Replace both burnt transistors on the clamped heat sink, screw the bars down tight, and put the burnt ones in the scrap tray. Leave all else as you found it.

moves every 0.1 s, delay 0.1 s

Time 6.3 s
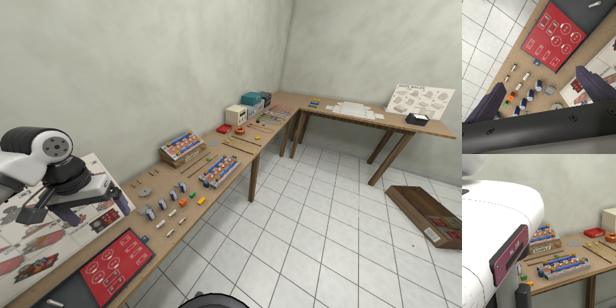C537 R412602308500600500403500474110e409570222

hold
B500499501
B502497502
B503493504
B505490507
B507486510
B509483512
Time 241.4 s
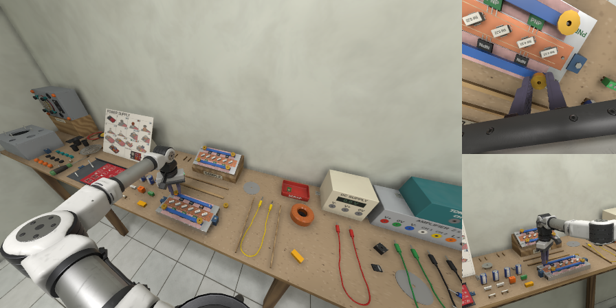C537 R433654372500600500406500466022e414582284

R500500500500445500500e500501500
R501500500500444500500
R501500500500444500500
R500500499500444500500
R500500499500444500500
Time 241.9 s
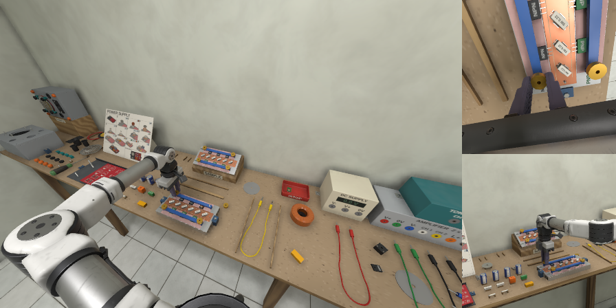C537 R433654371499600500475500403022e414582284

R500500499500444500500
R501500500500444500500
R501500500500444500500
R501500500501444500500
R500500500501445500500
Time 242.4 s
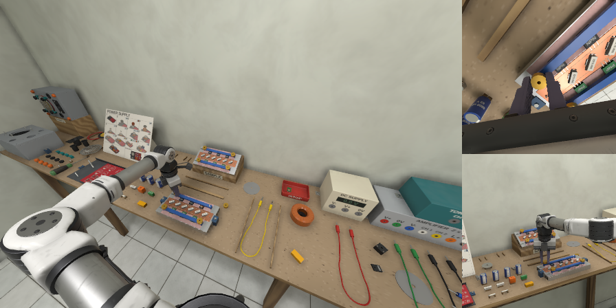C537 R433654371500600499567500426022e414580285

R500500500500445500500
R501500500500444500500
R501500500501444500500
R501500500501444500500
R500500500500444499500
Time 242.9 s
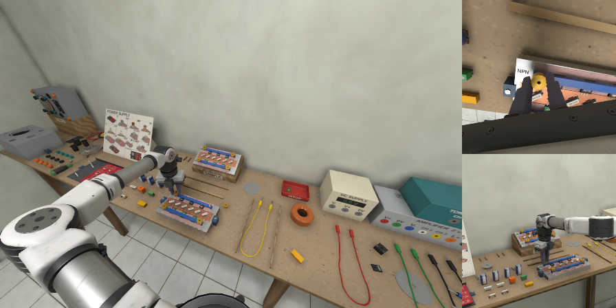C537 R433654371500600500599500514022e414578285

R501500500500444499500
R501500500500444500500
R501500500500444500500e500499499
R500500500500444500500
R500500500500444500500
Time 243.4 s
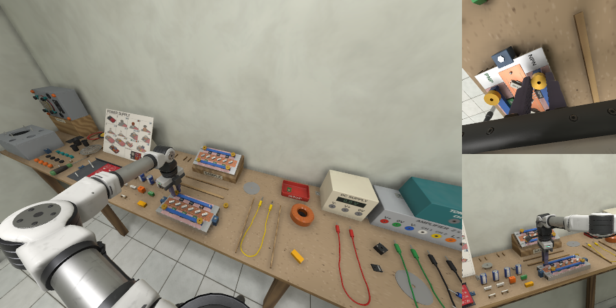C537 R433654371500600500543500590022e415575285

R500500500501444500500
R501500500501444500500
R501500500500444500500
R500500500500444500500
R500500500500448500510
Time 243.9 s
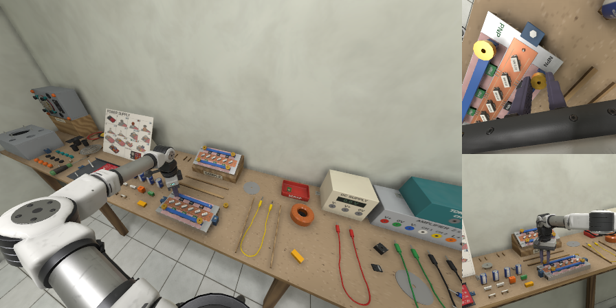C537 R433653372500600500449500586022e416572286

R500500500500466500500
hold
hold
R500500500
hold
hold
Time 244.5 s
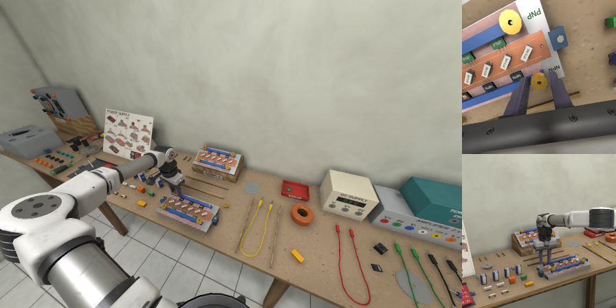C537 R433653372500600500414500551032e416570286

R500500500500522500500
R500500500500543500500
R500500500500555500500
R500500500500555500500
R500500500500556500500
